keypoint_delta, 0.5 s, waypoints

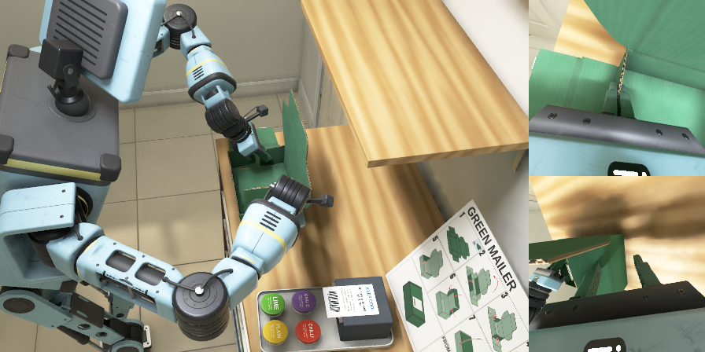R 73 1081 879, 4 87 49, 26 46 -85, 58. L 19 1146 1139, 56 82 12, 21 0 -98, 2. Base. Camera 1188, 1 73 68, 100 -1 0

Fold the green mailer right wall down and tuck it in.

R487512548506509493511504475 L501503501496501504498501495 B500500500
